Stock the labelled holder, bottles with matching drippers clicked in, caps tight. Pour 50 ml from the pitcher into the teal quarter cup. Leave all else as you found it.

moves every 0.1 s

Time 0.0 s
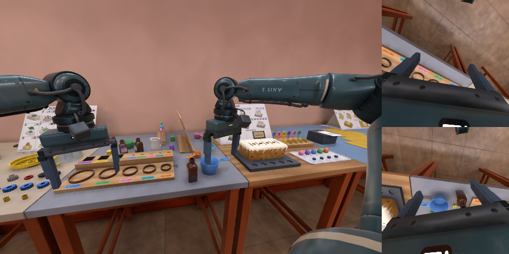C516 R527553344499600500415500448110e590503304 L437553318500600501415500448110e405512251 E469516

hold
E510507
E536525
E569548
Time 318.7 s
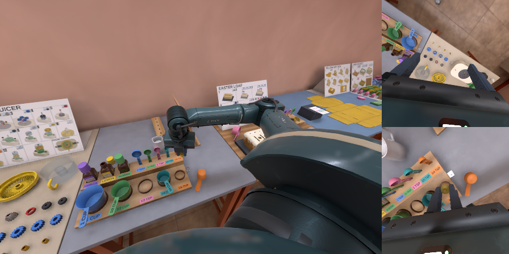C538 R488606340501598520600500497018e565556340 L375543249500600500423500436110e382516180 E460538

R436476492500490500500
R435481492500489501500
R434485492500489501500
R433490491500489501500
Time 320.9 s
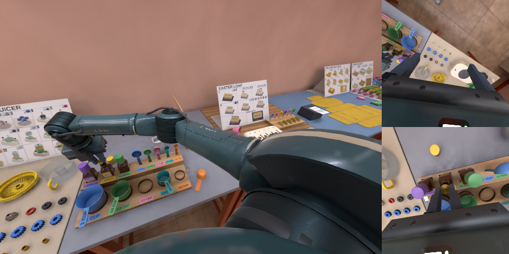C538 R408606331493598519594500533018e487555321 L375543249500600500423500436110e382516180 E460538

R499505503
R499506502
R499505501
R500503500
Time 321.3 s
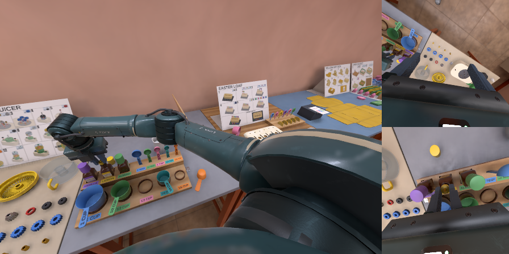C538 R408609331493598519594500533018e487555320 L375543249500600500423500436110e382516180 E460538

R500502500
R500503500
R500504500
R500505500
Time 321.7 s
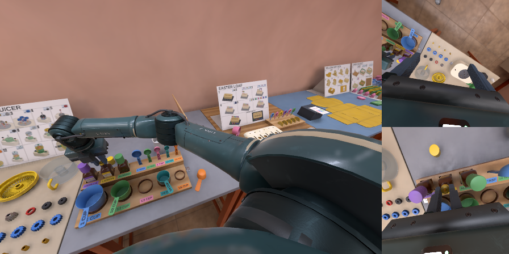C538 R408610331493598519594500533018e487556320 L375543249500600500423500436110e382516180 E460538

R500505500
R500500500
hold
hold
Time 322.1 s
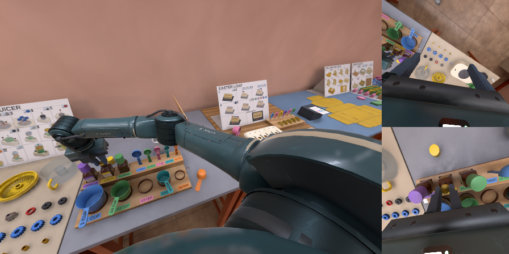C538 R408610331493598519594500533018e487556320 L375543249500600500423500436110e382516180 E460538

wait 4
R500502500
R500505500
R500507500
R500510500
R500512500
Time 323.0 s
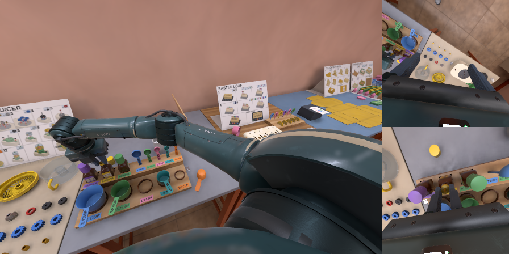C538 R407610332493598520594500533018e486556320 L375543249500600500423500436110e381516180 E460538

hold
R500512500
hold
hold
R500506500500500499512
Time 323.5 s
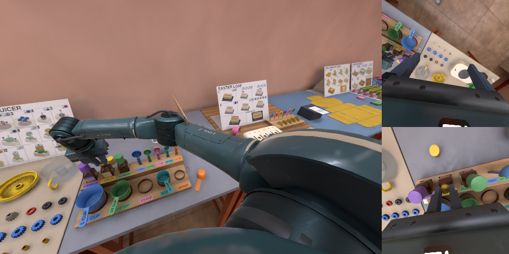C538 R407610332493598520594500533019e486556320 L375543249500600500423500436110e381516180 E460538

R500500500500500500500
R500489500
R503479499500499501534
R514472500502494501500
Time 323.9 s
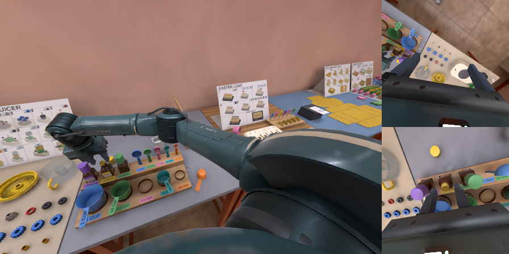C538 R409605331492598520594500535044e488555321 L375543249500600500423500436110e381516180 E460538

R526469503503488501500
R540472507505481502500
R550476509506475504500
R557481510507468506500
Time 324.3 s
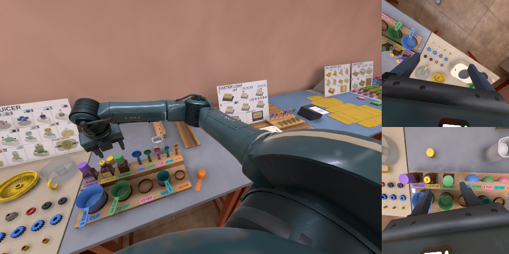C538 R427594334481595524579500561064e506552336 L375543249500600500423500436110e382516180 E460538

R560486510507463507500
R560492508507460508500
R557496506506458510500
R553500505504459511500
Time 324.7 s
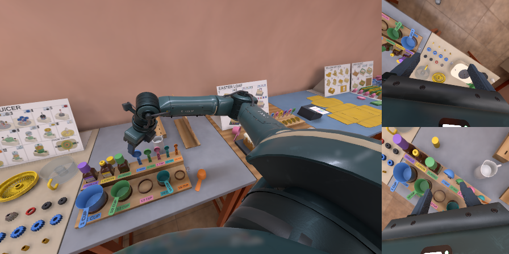C538 R451591337456589515532500595064e543552344 L375543249500600500423500436110e382516180 E460538

R550503504502460511500
R547506503501462510500
R544508502499465510500
R542510501498467510500
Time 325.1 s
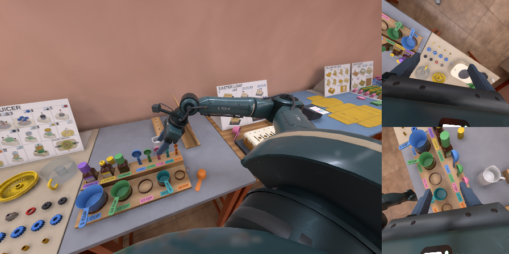C538 R471594338443581487479501598064e574552337 L375543249500600500423500436110e382516180 E460538

R541514502497468509500
R541516502496468508500
R545521501495466509500
R550529501493463509500
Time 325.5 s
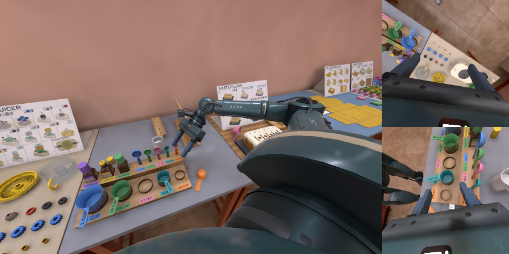C538 R489602339447572455436500577064e585552331 L375543249500600500423500436110e382516180 E460538

R553536501492463508500
R550540501492466506500
R543540501493472504500
R534535500495480503500
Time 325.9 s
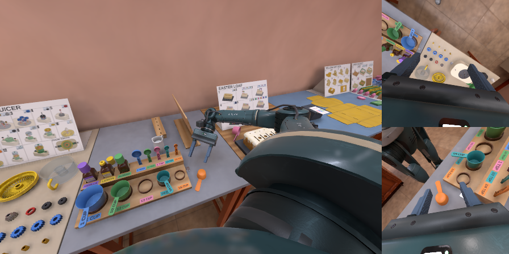C538 R509618340467561428409500541064e581559332 L375543249500600500423500436110e382516179 E460538

R525528500497487501500
R517521501498492500500
R510513501499495500500
hold
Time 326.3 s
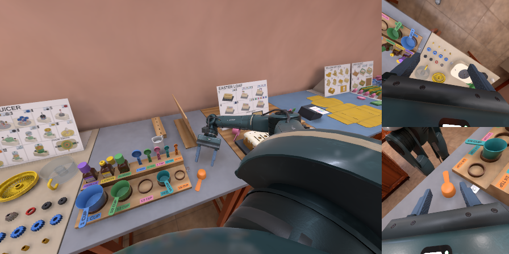C538 R516625340474558423405500531064e578563333 L375543249500600500423500436110e382516179 E460538

hold
hold
hold
R497507496
R494514492501499500500
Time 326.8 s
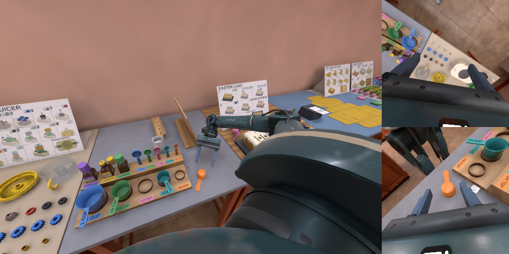C538 R515626340475559423405500531064e577563333 L375543249500600500423500436110e382516180 E460538

R494521489
R495524488
R497521489
R498514493
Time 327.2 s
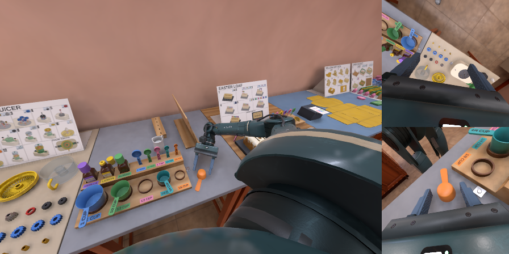C538 R513635335476559423405500530064e575567332 L375543249500600500423500436110e382516180 E460538

R499508497
hold
R500500500
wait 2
R500500501
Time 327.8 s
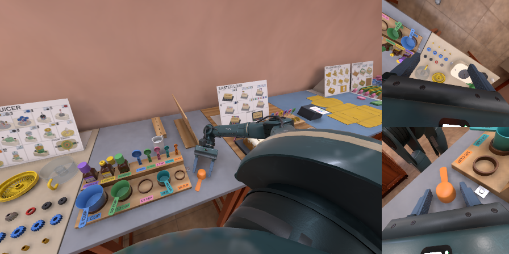C538 R513637334475559423405500530064e575568332 L375543249500600500423500436110e382516180 E460538

R501501501
hold
R500500500500500500496
hold
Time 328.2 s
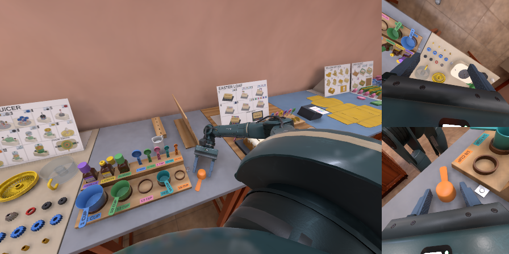C538 R513638334475559423405500530061e575568332 L375543249500600500423500436110e382516180 E460538

R500500500500500500496
hold
R500500500500500499496
hold
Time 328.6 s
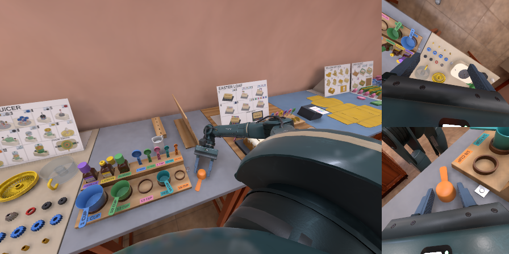C538 R513638334476560423405500531053e575568332 L375543249500600500423500436110e382516180 E460538

R500500500500500500496
hold
R500500500500500500496
hold
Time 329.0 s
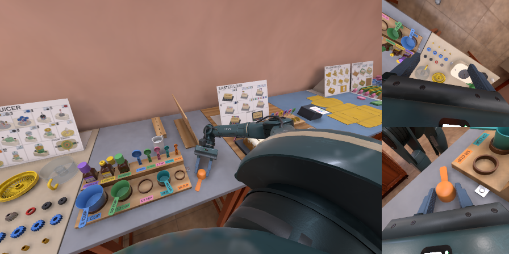C538 R513638334476560423405500531045e575568332 L375543249500600500423500436110e382516180 E460538

R500500500500500500496
hold
R500499500500500500496
R500493500
R500486501503500499496
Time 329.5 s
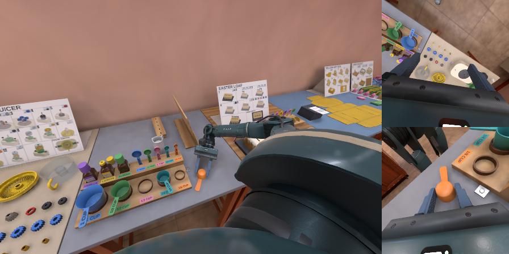C538 R513636334476560423405500530043e575568332 L375543249500600500423500436110e382516180 E460538

R500480503514503495500
R501478504526505491500
R502479504532507488505
R503482503532507487500
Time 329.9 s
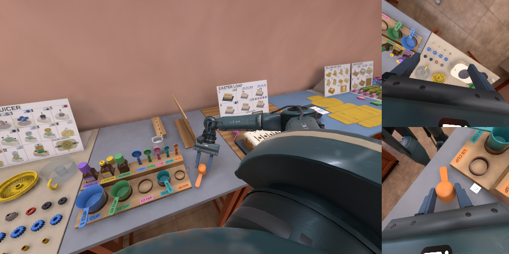C538 R513628336480583448407501537043e586556330 L375543249500600500423500436110e381516180 E460538

R504484503532507486500
R504484504532507485500
R505484503532507484500
R506484502531507483500
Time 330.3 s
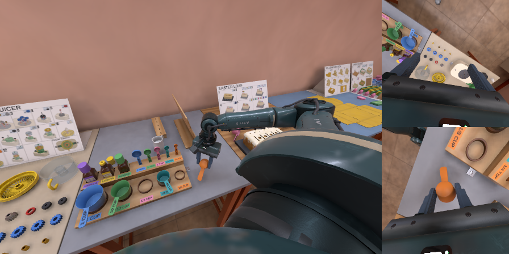C538 R516621337498600494412501547043e589551328 L375543249500600500423500436110e382516180 E460538

R507484500531507482500
R508485499530507482500e470517516
R507491499525506485500e469519514
R505498498518505488500e471516512
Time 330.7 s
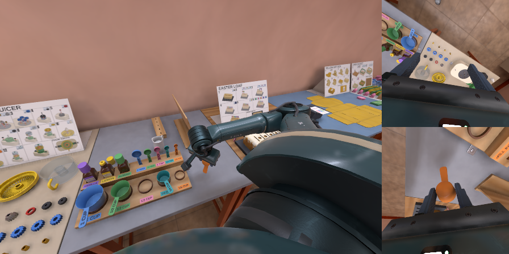C538 R519615337523591534417500555043e579557333 L375543249500600500423500436110e382516180 E460538

R505502496514504489500e471514510
R504502495513504490500e468501514
R503505496513503490500e459487518
R503508500513503490500e453478519
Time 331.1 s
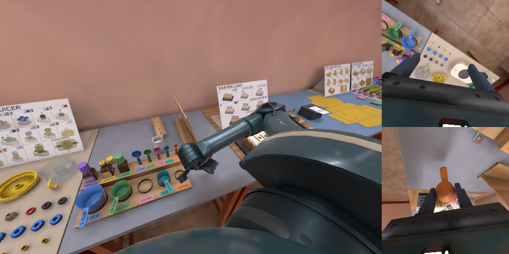C538 R520616335538578550420500560043e565558339 L375543249500600500423500436110e381516180 E460538

R504510501512504489500e449479516
R504510501511504490500e451484511
R503510501510503491500e457492506
R502509500507502494500e469500501
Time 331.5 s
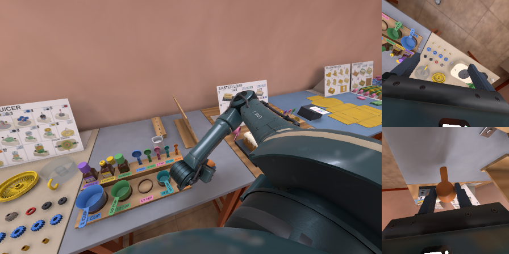C538 R521620336551561560423500564043e545551344 L375543249500600500423500436110e382516180 E460538

R501505499503501497500e485501500
R501502499
hold
hold
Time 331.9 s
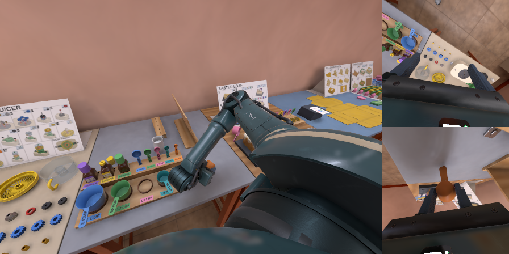C538 R522622336553558562424501565042e541551344 L375543249500600500423500436110e382516180 E460538

R500501500
R500503500
R500505500
R500506500
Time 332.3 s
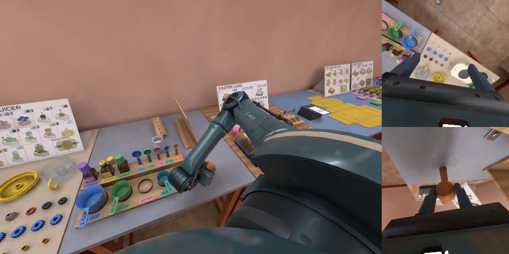C538 R522623336553558562424501565042e541552344 L375543249500600500423500436110e382516180 E460538

R498505498499500501500
R497505497498500502500
R497506497498500502500
R497505497498500502500
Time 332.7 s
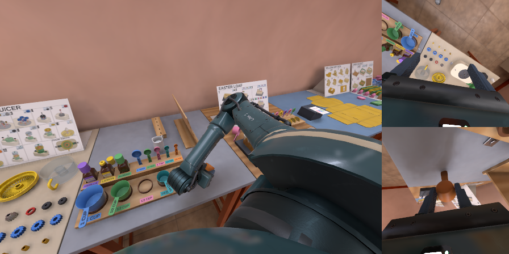C538 R520625335552560561424500565042e540553344 L375543249500600500423500436110e382516179 E460538

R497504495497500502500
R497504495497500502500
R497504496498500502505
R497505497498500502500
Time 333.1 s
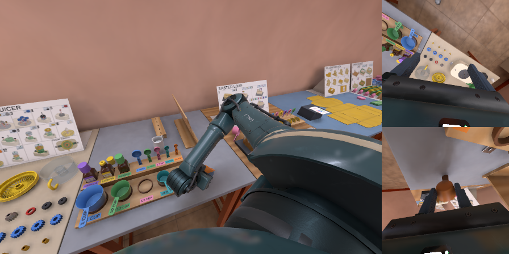C538 R519626333550564559424500565042e540554344 L375543249500600500423500436110e382516180 E460538

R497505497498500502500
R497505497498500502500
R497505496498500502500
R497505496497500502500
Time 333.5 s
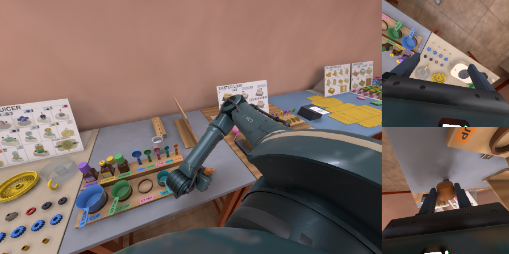C538 R518629331548567557424500565041e540555344 L375543249500600500423500436110e382516180 E460538

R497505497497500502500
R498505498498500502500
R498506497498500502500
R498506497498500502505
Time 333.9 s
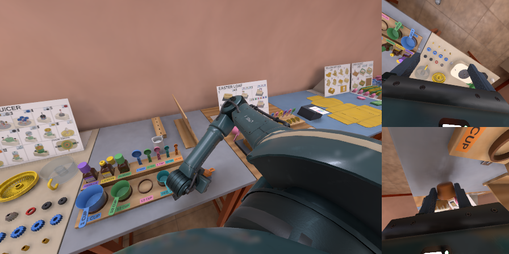C538 R517631330546570554424500565041e540556344 L375543249500600500423500436110e382516180 E460538

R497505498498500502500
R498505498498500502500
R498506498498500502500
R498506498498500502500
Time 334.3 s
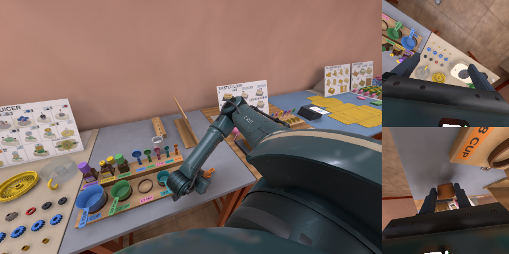C538 R516633329545572553424500565040e540556343 L375543249500600500423500436110e382516180 E460538

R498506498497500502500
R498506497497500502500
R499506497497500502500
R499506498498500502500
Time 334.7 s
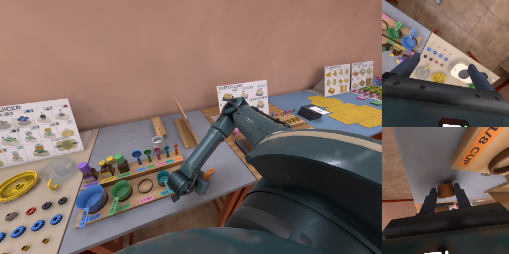C538 R515636328542576549424500565040e541557343 L375543249500600500423500436110e382516180 E460538

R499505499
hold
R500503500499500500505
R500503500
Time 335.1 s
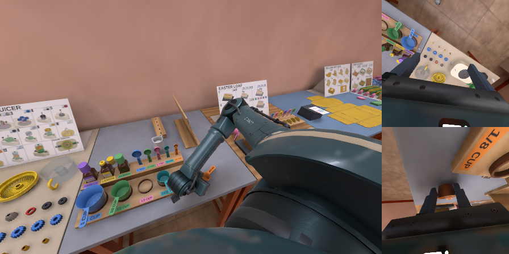C538 R515637328542576549424501565039e541558343 L375543249500600500423500436110e382516180 E460538

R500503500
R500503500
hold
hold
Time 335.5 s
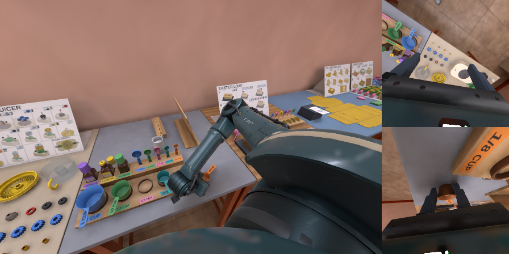C538 R515638328542576549424501565039e541558343 L375543249500600500423500436110e382516180 E460538

R500500501500500500523
hold
hold
hold
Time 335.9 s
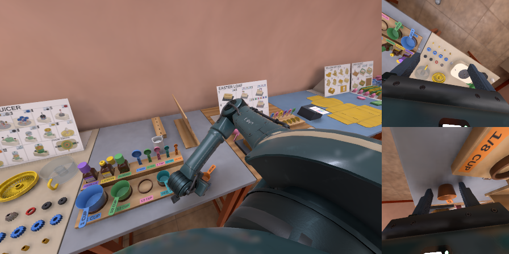C538 R515638328542576549424501565062e541558343 L375543249500600500423500436110e382516180 E460538

hold
R500497499
R499492498
R496484496
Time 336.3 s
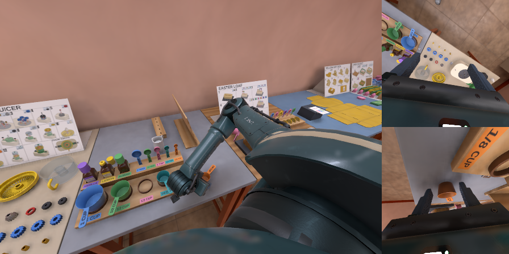C538 R514636327542576549424501565062e541557343 L375543249500600500423500436110e382516180 E460538

R494477493
R497478496492500507503e518477503
R503485503480501517500e561466499
R507490507473502523500
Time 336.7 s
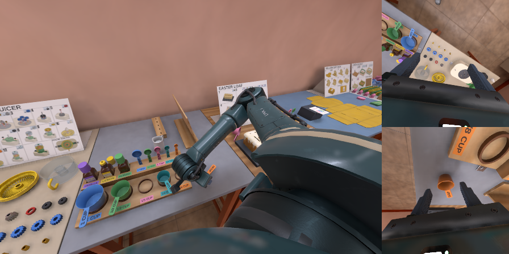C538 R515628327529590533424501565065e552548344 L375543249500600500423500436110e382516180 E460538

R507492507472502525500
R505493507476501522500
R504493507483501516500
R504495506490501510500
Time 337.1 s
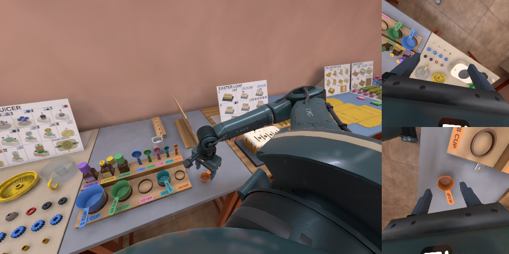C538 R517625330502600503425500566065e584543333 L375543249500600500423500436110e382516180 E460538

R502498503495500505500
hold
R500500500
hold
R501503500
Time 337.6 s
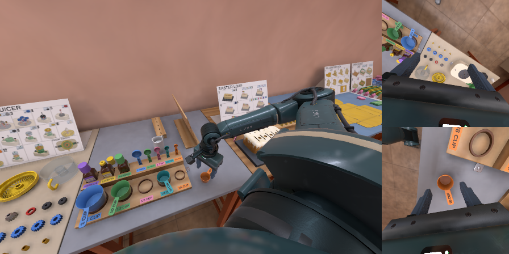C538 R517625330500600500425500566065e588543330 L375543249500600500423500436110e382516180 E460538

R501509501
R501517501
R501524500
R501525500
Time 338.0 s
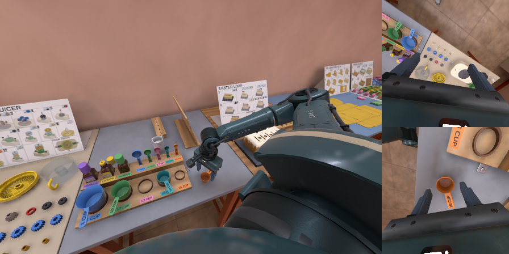C538 R517631330500600500425500566065e586544331 L375543249500600500423500436110e382516180 E460538

R500520500
R500513500
hold
hold
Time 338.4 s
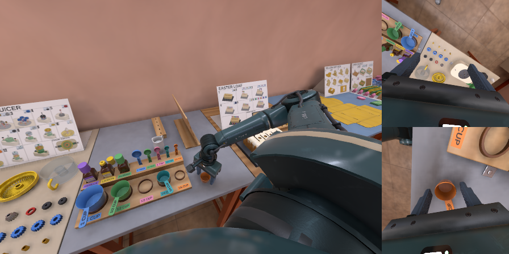C538 R517637330500600500425500566065e583546333 L375543249500600500423500436110e382516180 E460538

hold
R500500500
R500500500500500499460
R500500500500500499460
R500500500500500500460
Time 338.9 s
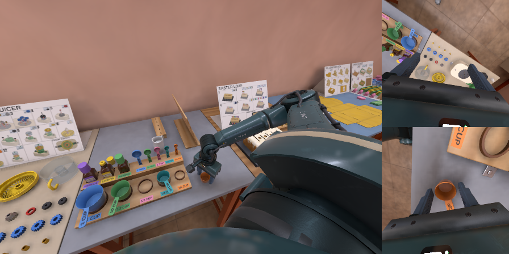C538 R517637330501600500425500566053e583546333 L375543249500600500423500436110e382516180 E460538

R500500500500500500460
R500500500500500500490
R500500500500500500490
R500499500500500500490
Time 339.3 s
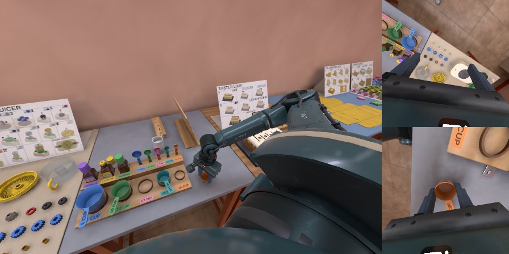C538 R517637330500600500425500566045e583546333 L375543249500600500423500436110e382516180 E460538

R500493500500501500490
R499485500500504500500
R494480501500515500500
R487478501501528500500
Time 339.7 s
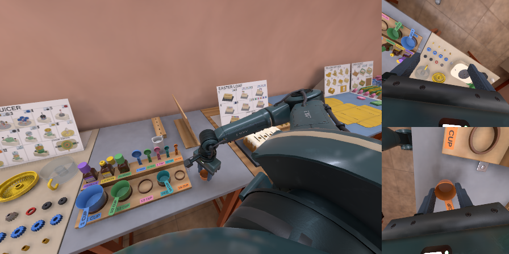C538 R516631331500600500436500577045e584545332 L375543249500600500423500436110e381516180 E460538

R482481502501536500500e488495508
R481486502500538500500e483494510
R481491502500539500500e483499509
R481494501500539500500e484501509
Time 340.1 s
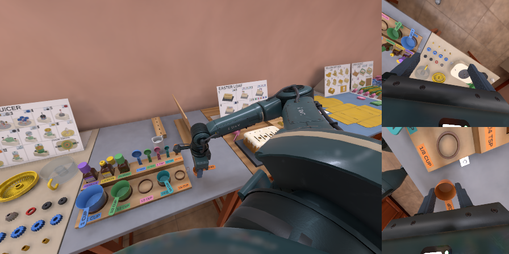C538 R508625331500600501487499599045e579544336 L375543249500600500423500436110e382516180 E460538

R482496501500539500500e483502508
R482496502500539500500e483500508
R482497502500540500500
R481498502500540500500
